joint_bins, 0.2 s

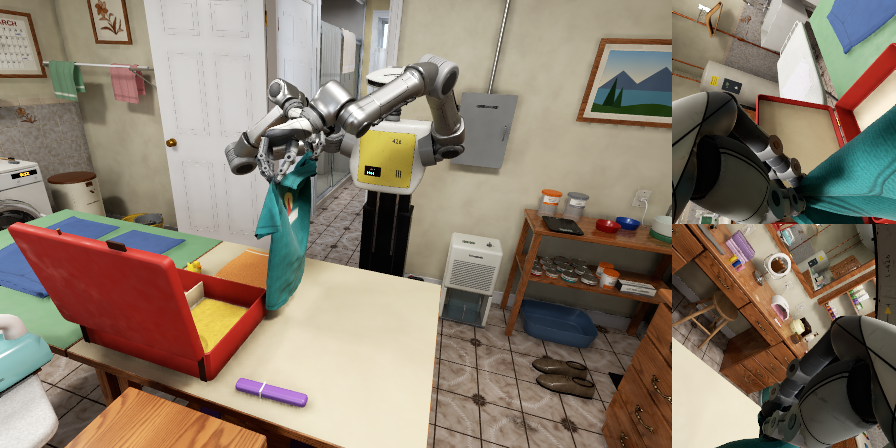R joints 55 58 -8 136 90 -81 -3, 527 -153 1265, 42 15 -89, 16 96 24, 0, tips 17 41 135, 25 54 135, 9 53 136, -11 47 60. L joints 131 20 -139 65 20 20 96, 778 -155 1264, 52 1 -86, -23 97 -12, 0, tips 17 -41 135, 28 -55 136, 7 -56 136, -11 -51 131. Torso joints 752. Base. Camera 1495 225 1497, -88 -27 -40, -31 95 4

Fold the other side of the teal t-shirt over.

133 124 118 130 120 127 136 0 128 128 128 128 128 128 128 128 128 128 128 128 125 135 132 136 125 123 123 0 128 128 129 128 128 128 128 128 128 128 128 128 128 128 128 128
